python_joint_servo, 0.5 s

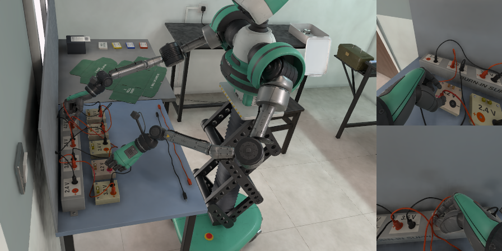R joints 56 14 -50 43 46 -30 52, 718 -98 98, 22 58 -78, 94 -34 2, 0, tips 19 39 123, 17 52 123, 7 45 63, -10 42 56, -22 42 51. L joints 32 38 -51 94 6 -51 111, 582 153 78, 40 -49 -77, -76 -65 2, 10, tips 15 -29 124, 15 -64 125, 6 -43 74, -10 -40 67, -21 -39 59. Torso joints 341. Base. Camera 677 1140 972, -29 -76 -58, -95 28 12
right.servo_j([0.971, 0.251, -0.868, 0.749, 0.807, -0.517, 0.902])
right.gripper.move(0.000)
right.move_thumb(0.019, 0.039, 0.123)
right.move_index(0.017, 0.052, 0.123)
right.move_middle(0.007, 0.045, 0.063)
right.move_ring(-0.010, 0.042, 0.056)
right.move_little(-0.022, 0.042, 0.051)
left.servo_j([0.552, 0.667, -0.883, 1.634, 0.112, -0.887, 1.929])
left.gripper.move(0.010)
left.move_thumb(0.015, -0.029, 0.124)
left.move_index(0.015, -0.064, 0.125)
left.move_middle(0.006, -0.043, 0.074)
left.move_ring(-0.010, -0.040, 0.067)
left.move_little(-0.021, -0.039, 0.059)
torso.move(0.341)
base.move(0.000, 0.000, 0.000)

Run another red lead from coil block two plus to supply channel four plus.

right.servo_j([0.965, 0.287, -0.862, 0.845, 0.762, -0.606, 0.964])
right.move_thumb(0.016, 0.033, 0.123)
right.move_index(0.016, 0.061, 0.125)
right.move_middle(0.007, 0.045, 0.069)
right.move_ring(-0.010, 0.040, 0.064)
right.move_little(-0.021, 0.040, 0.057)
left.servo_j([0.551, 0.670, -0.882, 1.643, 0.111, -0.891, 1.930])
left.gripper.move(0.011)
left.move_thumb(0.015, -0.028, 0.124)
left.move_index(0.015, -0.065, 0.126)
left.move_little(-0.022, -0.039, 0.059)
